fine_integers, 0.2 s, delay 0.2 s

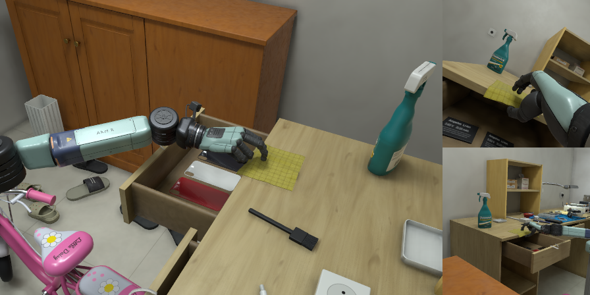R 681 -303 134, 23 -70 -68, 0 -70 72, 39, tips 15 20 124, 24 74 125, 6 74 125, -10 40 65, -21 39 59. Camera -26 -498 720, 73 30 -61, 42 -91 6
68142,-30308,13442,23281,1105,2714,3859,1489,2048,12443,2359,7411,12530,629,7403,12542,-1002,4014,6546,-2105,3918,5920

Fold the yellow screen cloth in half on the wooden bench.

68140,-29841,14081,23381,1104,2681,2647,1502,2608,12396,2357,6767,12530,627,6702,12532,-1035,4012,6642,-2104,3917,6016
